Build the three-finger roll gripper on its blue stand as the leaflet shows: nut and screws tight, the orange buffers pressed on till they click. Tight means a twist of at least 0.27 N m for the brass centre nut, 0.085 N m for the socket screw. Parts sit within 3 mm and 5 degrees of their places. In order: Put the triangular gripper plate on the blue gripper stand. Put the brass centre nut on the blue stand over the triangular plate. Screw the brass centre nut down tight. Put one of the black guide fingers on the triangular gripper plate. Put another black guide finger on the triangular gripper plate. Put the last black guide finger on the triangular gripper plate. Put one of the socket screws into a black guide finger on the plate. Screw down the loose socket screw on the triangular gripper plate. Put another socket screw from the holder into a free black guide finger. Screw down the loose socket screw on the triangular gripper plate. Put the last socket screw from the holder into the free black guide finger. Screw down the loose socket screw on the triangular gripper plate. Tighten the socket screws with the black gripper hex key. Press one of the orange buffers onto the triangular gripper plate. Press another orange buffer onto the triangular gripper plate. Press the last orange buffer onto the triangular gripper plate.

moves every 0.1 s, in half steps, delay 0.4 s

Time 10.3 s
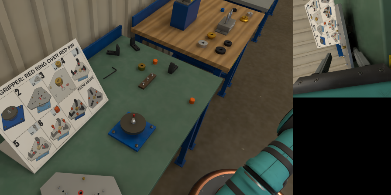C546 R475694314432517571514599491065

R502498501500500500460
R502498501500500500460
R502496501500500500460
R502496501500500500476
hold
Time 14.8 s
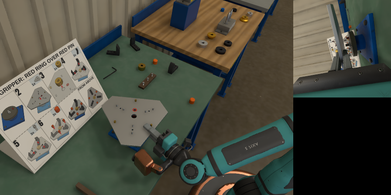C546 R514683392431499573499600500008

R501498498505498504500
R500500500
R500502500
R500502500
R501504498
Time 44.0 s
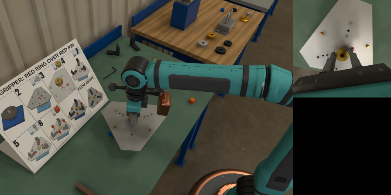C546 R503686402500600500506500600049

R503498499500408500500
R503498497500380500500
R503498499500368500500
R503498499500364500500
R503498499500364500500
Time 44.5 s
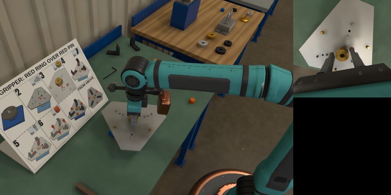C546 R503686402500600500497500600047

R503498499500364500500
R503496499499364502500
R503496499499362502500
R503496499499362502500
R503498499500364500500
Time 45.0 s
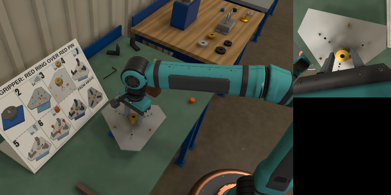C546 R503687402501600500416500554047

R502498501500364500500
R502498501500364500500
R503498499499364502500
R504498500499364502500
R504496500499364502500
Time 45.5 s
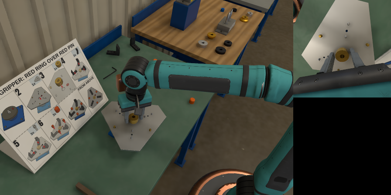C546 R503686402500600500407500463047

R502496501500362500500
R502496501500362500500
R503498499500364500500
R503498499500364500500
R503498499500364500500
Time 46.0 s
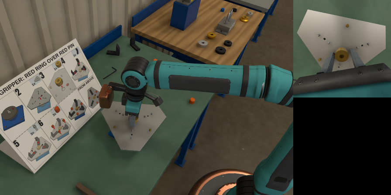C546 R503687402500600500484500401047

R502498501498364499500
R502496501498364499500
R503496499500364500500
R503496499500362500500
R503498499500362500500
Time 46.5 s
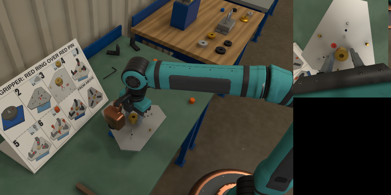C546 R503687402500600501584501445047

R502498501501364498500
R503498499500372500500
R503498499500410500500
R503498499500454500500
hold
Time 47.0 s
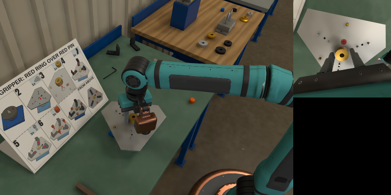C546 R503686402500600500589500545047

R503496499500498500460
R503496499500500500460
R503496499500500500463
hold
R503496499500508500500
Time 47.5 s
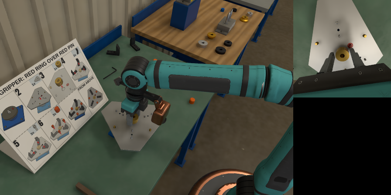C546 R503687402500600500547500588047

R503496499500548500500
R503496499500592500500
R503496499500622500500
R503496499500632500500
R503496499500636500500
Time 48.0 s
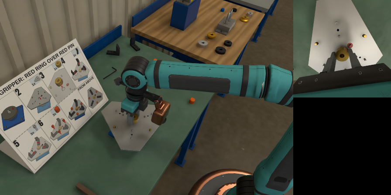C546 R503687402500600500550500587036

R503496499500638500500
R503496499500638500500
R503498499500636500500
R503498499500636500500
R503498499500636500500
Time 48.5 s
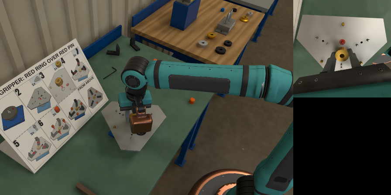C546 R503687402500600500599500512036

R504498500500636500500
R505496498500636500500
R505496498500638500500
R505496498500638500500
R505496498500638500500
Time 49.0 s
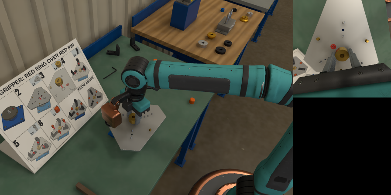C546 R503687402500600500560500420036

R505496498500636500500
R505496498500636500500
R503496497500636500500
R503496497500636500500
R503498497500636500500
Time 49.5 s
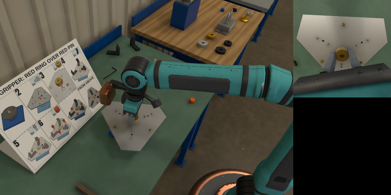C546 R503687402500600500471500404036

R503498497500638500500
R503498497500638500500
R503498497500638500500
R503498497500636500500
R503496497500636500500
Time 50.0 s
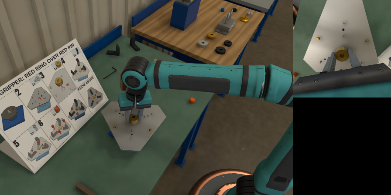C546 R503687402500600500403500476036

R503496497500636500500
R502496496500636500500
R502496496500630500500
R502496496500590500500
R502496496500546500500
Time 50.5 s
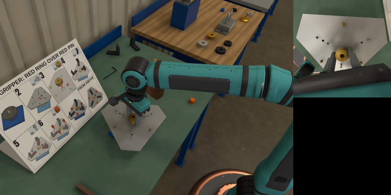C546 R503687402500600500439500579036

hold
hold
hold
R503498499500500500500
hold
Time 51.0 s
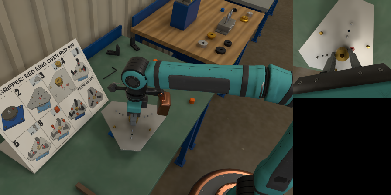C546 R503687402500600500505500600036

hold
hold
R503498499500500500500
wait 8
R503498499500500500515
R503498499500500500511
hold
hold
R502496501500480500500
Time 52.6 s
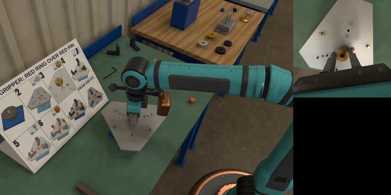C546 R503687402500600500507500600036

R503496499500442500500
R503496499500404500500
R503496497500380500500
R503498499500370500500
R503498499499366502500
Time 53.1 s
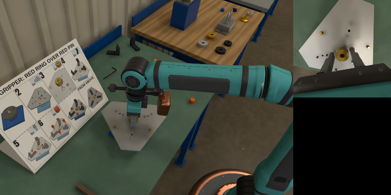C546 R503687402500600500504500600047

R503498499499364502500
R503496499499364502500
R503496499502362501500
R502498501502362501500
R503498499500364500500
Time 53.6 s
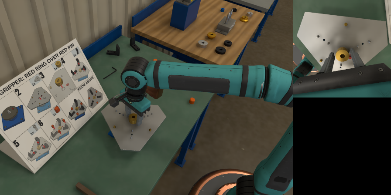C546 R503687402500600500421501561047

R503498499500364500500
R503496499499364502500
R502496501499364502500
R502496501499364502500
R502498501500364500500
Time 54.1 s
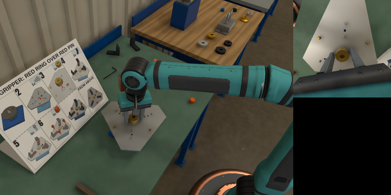C546 R503687402501600500408501462047

R503498499500362500500
R504498500500362500500
R504498500500364500500
R503496499500364500500
R503496499498364499500
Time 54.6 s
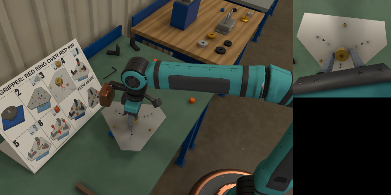C546 R503687402500600500476500403047

R502496501498364499500
R502498501498364499500
R502498501500364500500
R503498499500362500500
R503498499500362500500
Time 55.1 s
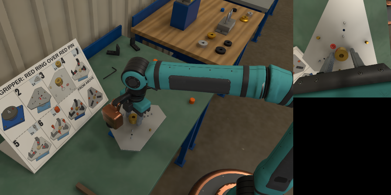C546 R503687402500600501572500431047

R503498499500364500500
R503498499500364500500
R503496499500374500500
R503496499500414500500
hold
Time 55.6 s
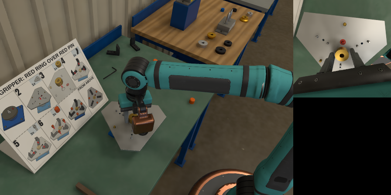C546 R503687402500600500596500528047

R502498501501488498500
R502498501501498498460
R503498499500500500460
R503498499500500500460
R503498499500500500490
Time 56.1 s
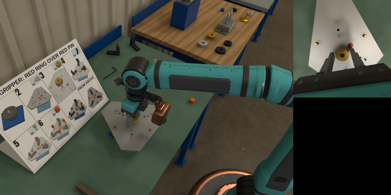C546 R503687402500600500548500588047

R503498499500512500490
R503498499500552500490
R503498499500594500500
R503498499502624501500
R503498499502634501500
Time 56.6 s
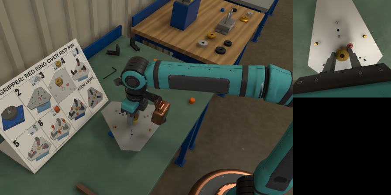C546 R503687402501600500547500588037

R503498499502636501500
R503498499500636500500
R503498497500638500500
R503498497500638500500
R503498497500638500500
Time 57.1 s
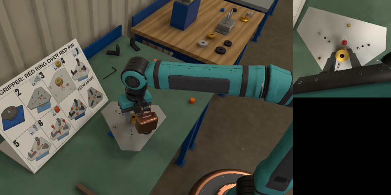C546 R503687402500600500595500531037

R503498497500636500500
R503498497500636500500
R503498497500636500500
R503498497502636501500
R503498497502636501500
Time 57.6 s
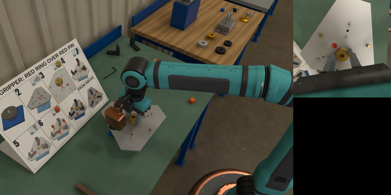C546 R503687402500600500574500433037

R503498497502638501500
R503498497500638500500
R503498497500638500500
R503498497500636500500
R503498497500636500500
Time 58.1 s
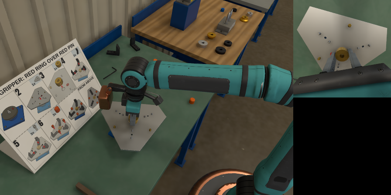C546 R503687402500600500480500402037

R503498497500636500500
R503498497500636500500
R503498497500636500500
R503498497500638500500
R503498497500638500500
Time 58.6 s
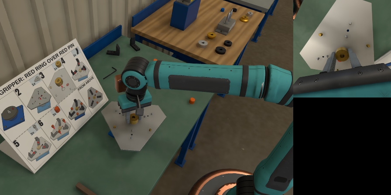C546 R503687402500600500409500459037

R503498497500638500500
R503498497500636500500
R503498497500636500500
R503498497500626500500
R503498497500586500500
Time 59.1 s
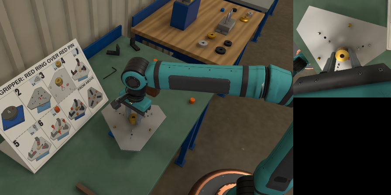C546 R503687402500600501425500567037

hold
R503498497499512502500
hold
hold
R503498499500500500500
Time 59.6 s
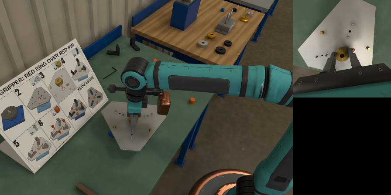C546 R503687402500600500503500600037

hold
hold
hold
R503498499500500500500
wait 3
R503498499500500500515
R503498499500500500510
R502498501500498500500
R503496499500468500500
